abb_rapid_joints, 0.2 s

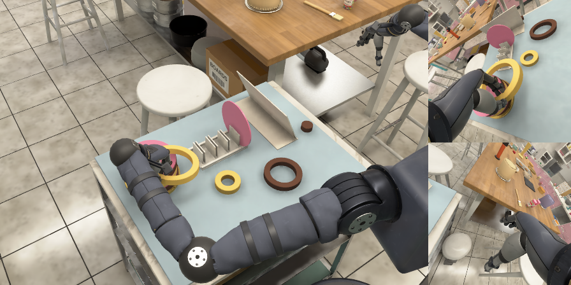R joints 85 43 -70 87 -120 79 -138, 660 -230 262, 0 0 -100, 100 0 0, 96, tips 15 -12 123, 21 106 124, 4 106 125, -13 107 122, -28 104 102. L joints -3 75 19 80 103 -83 -57, 436 561 169, -1 -1 -100, -73 69 0, 10, tips 15 -34 124, 24 -59 125, 7 -59 126, -10 -42 56, -22 -41 52. Torso joints 685. Base. Camera -324 652 1128, 64 -21 -74, -31 -95 0
T_ROB_R: MoveAbsJ [85.0,42.6,-69.7,87.2,-119.6,79.0,-138.0], vmax, fine, tool0;
T_ROB_R: g_MoveTo 96.0;
T_ROB_R: Set_thumb [15.0,-12.0,123.1];
T_ROB_R: Set_index [21.1,105.6,124.2];
T_ROB_R: Set_middle [4.0,106.3,125.3];
T_ROB_R: Set_ring [-12.5,106.7,121.6];
T_ROB_R: Set_little [-28.1,104.4,102.2];
T_ROB_L: MoveAbsJ [-3.3,74.7,19.4,79.6,103.2,-82.9,-57.2], vmax, fine, tool0;
T_ROB_L: g_MoveTo 10.0;
T_ROB_L: Set_thumb [15.4,-34.1,124.3];
T_ROB_L: Set_index [23.7,-59.1,125.3];
T_ROB_L: Set_middle [7.1,-59.3,126.1];
T_ROB_L: Set_ring [-9.7,-42.0,56.3];
T_ROB_L: Set_little [-21.7,-41.2,51.6];
Set_torso [685.0];
Set_base [0.0,0.0,0.0];

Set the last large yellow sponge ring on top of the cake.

T_ROB_R: MoveAbsJ [85.0,42.6,-69.7,87.2,-119.5,79.0,-138.0], vmax, fine, tool0;
T_ROB_R: Set_thumb [14.9,-12.0,123.1];
T_ROB_L: MoveAbsJ [12.4,76.9,2.1,72.0,103.8,-78.7,-56.7], vmax, fine, tool0;
T_ROB_L: g_MoveTo 0.0;
T_ROB_L: Set_thumb [16.8,-48.3,119.7];
T_ROB_L: Set_index [22.0,-52.1,122.9];
T_ROB_L: Set_middle [6.2,-49.9,122.0];
T_ROB_L: Set_ring [-9.8,-42.1,55.8];
T_ROB_L: Set_little [-21.3,-41.3,51.7];
Set_base [0.0,0.2,0.0];
